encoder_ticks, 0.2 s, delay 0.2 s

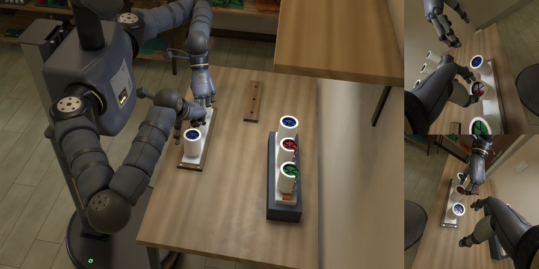R joints 90 55 -72 138 95 -66 14, 347 -84 203, 0 0 -100, 34 94 0, 90, tips 15 -6 124, 24 99 126, 6 100 125, -10 40 66, -21 39 59. L joints 82 58 -79 141 81 -61 17, 343 88 139, 0 0 -100, -37 93 0, 35, tips 15 -22 124, 24 -72 125, 6 -72 125, -10 -40 66, -22 -39 59. Torso joints 674. Base. Camera 572 -934 1075, -14 69 -71, 98 21 0
3068,2678,1228,3614,3124,1299,2212,90,15,-6,124,24,99,126,6,100,125,-10,40,66,-21,39,59,2979,2705,1154,3654,2966,1359,2241,35,15,-22,124,24,-72,125,6,-72,125,-10,-40,66,-22,-39,59,674,0,0,2048

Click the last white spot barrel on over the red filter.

3068,2679,1228,3614,3124,1299,2212,90,15,-6,124,24,99,126,6,100,125,-10,40,66,-21,39,59,2957,2713,1143,3658,2938,1370,2237,35,15,-22,124,24,-72,125,6,-72,125,-10,-40,67,-21,-38,59,674,0,0,2048
